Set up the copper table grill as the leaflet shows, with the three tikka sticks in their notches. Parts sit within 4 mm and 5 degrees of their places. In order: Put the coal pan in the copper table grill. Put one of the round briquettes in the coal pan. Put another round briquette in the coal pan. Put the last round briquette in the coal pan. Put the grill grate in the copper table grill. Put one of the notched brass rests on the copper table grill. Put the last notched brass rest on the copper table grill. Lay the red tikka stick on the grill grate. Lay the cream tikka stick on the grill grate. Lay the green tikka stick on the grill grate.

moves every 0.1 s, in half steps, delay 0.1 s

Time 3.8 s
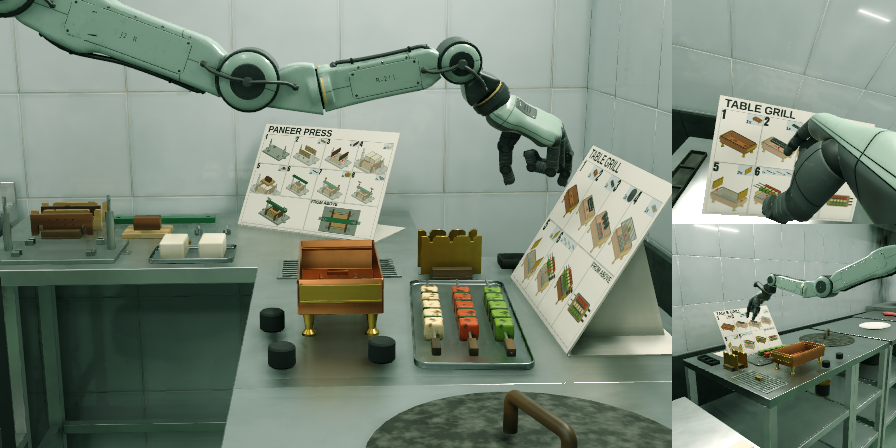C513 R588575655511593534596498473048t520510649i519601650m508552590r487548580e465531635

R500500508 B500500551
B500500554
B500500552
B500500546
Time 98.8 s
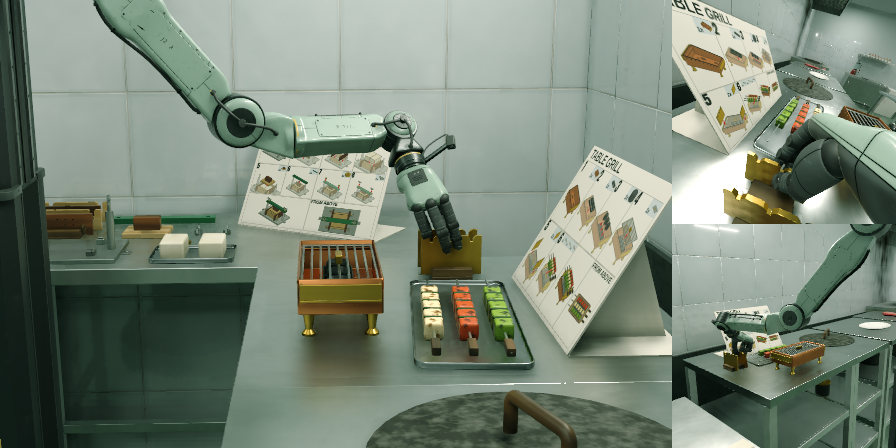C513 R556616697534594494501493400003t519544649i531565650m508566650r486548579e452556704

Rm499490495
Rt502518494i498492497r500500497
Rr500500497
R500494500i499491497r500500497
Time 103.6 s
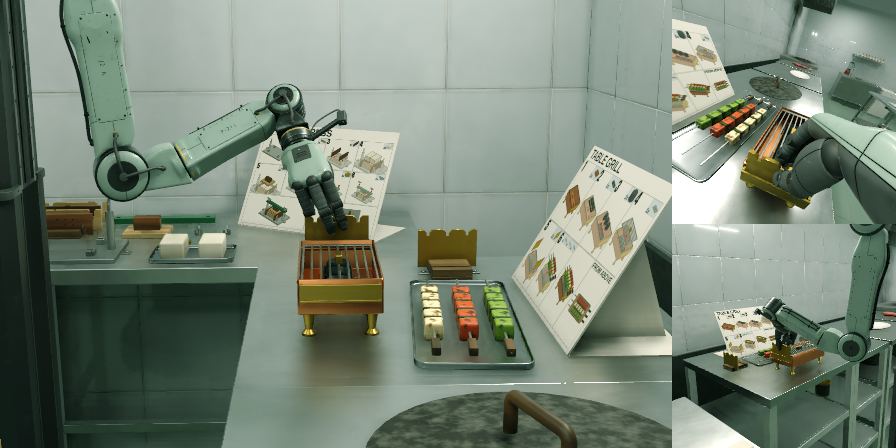C513 R500601675533594495501494400001t520546649i531566650m508566650r486552568e399578685

R500500500t501513496i498493498m499492497
Rt500504499i499498499m500497499
Rt500499500i500501500m500501500
hold
Ri500501500
Rt500499500i500501500m500501500
Rt500497500i500503500m500503500
Rt500493499i500506499m500508499r500498503
Rt500494500i500506500r500499506
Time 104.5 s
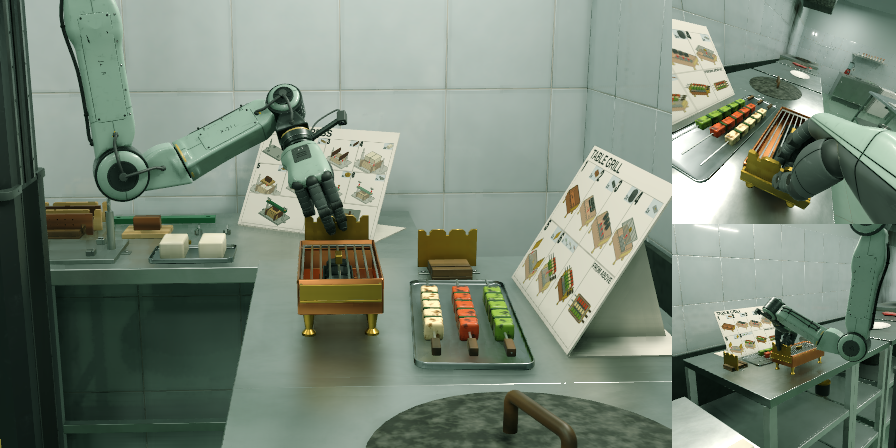C513 R500601675533594495501494400007t519543649i531569650m508568651r486552568e399578685

Rm500504500r500499506
Rt500499500m500501500r500499506
Rr500498505
Rr500498504
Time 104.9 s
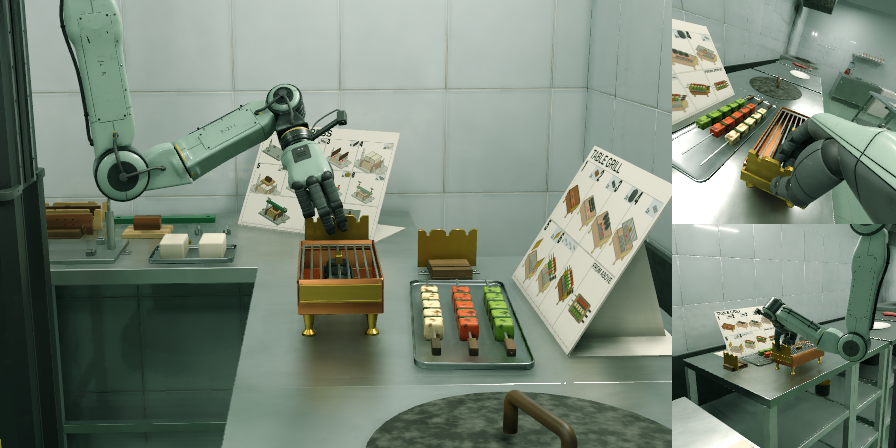C513 R500601675533594495501494400018t519537649i531574650m508575650r486550575e399578685

Rr500499503
hold
R500498500
R500484500
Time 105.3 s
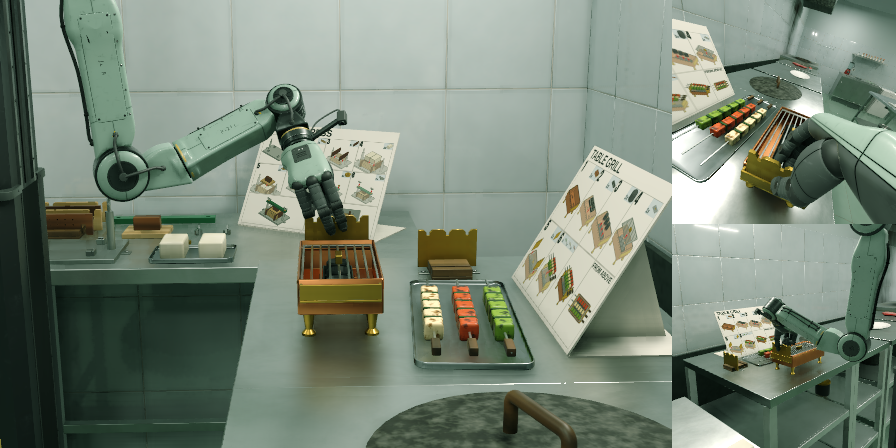C513 R500601675533594495501494400018t519537649i531574650m508575650r487548580e399578685

R501466501
R513444507501500499500
R527434518503500497500
R551450534504500496500
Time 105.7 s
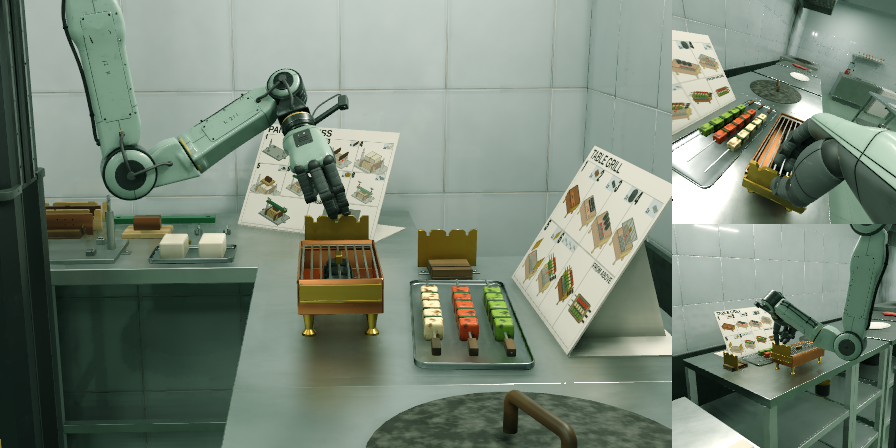C513 R502591676534594496501495400018t519537649i531574650m508575650r487548580e402578687

R572476547506498494500
R582494551504498493500
R583504552503498494500
R583514552504498496500
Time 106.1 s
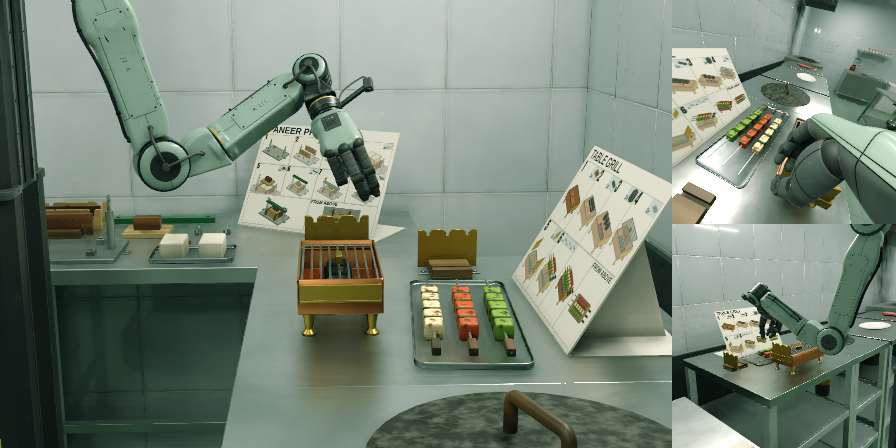C513 R518587687538593499502498400018t519537649i531574650m508575650r487548580e417575692

R582518554
R581524552499500499500
R579530551497502500500
R572534547499502501500
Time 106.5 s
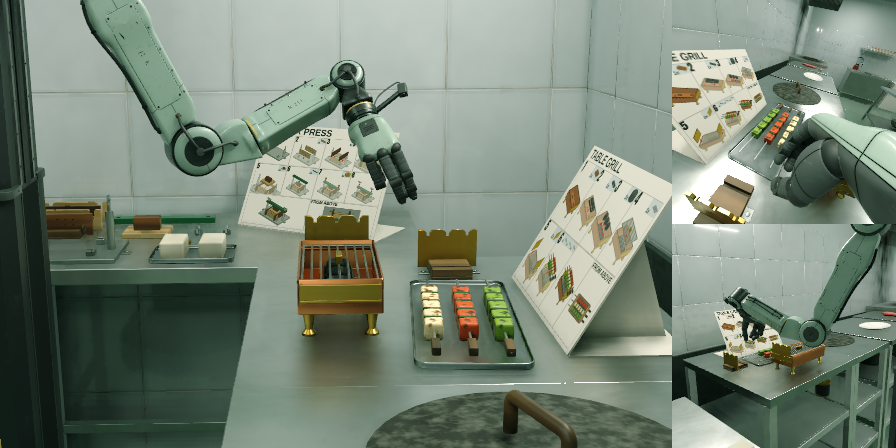C513 R536591698538592499502498400018t519537649i531574650m508575650r487548580e431569699

R565534542497502503500
R558532538496500504500
R551532534496500504500
R544532530497502503500
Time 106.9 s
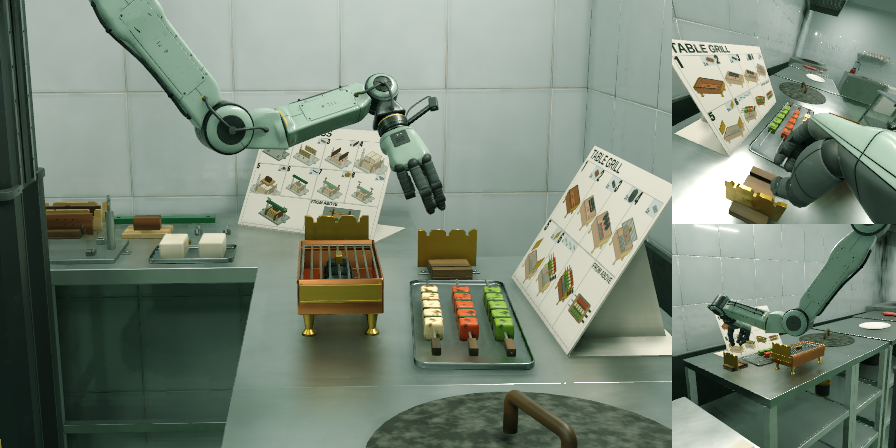C513 R550599707535593495500495400018t519537649i531574650m508575650r487548580e446559706

R533532521
R518526513500500500500
R507516504
hold
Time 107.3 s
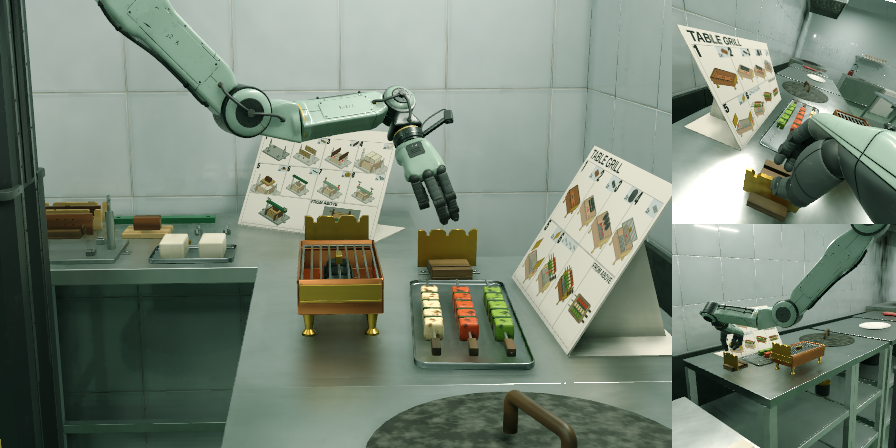C513 R556605711534594493500493400018t519537649i531574650m508575650r487548580e454552711

hold
hold
R500512500t500498500i500503500m500502500
R499526499t500497500m500503500
